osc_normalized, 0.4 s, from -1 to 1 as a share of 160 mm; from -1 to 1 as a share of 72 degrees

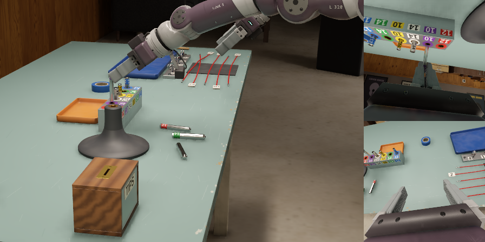R 524 -331 977, 71 0 -71, 0 -100 1, 94. L 772 -44 951, 78 -11 -62, 14 99 0, 9. Camera 482 1337 1296, 9 -95 -31, -100 -10 2

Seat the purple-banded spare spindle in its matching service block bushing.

[0.000, 0.000, 0.000, 0.000, 0.000, 0.000, -1.00, 0.001, 0.001, -0.106, 0.000, 0.000, 0.000, 0.99]
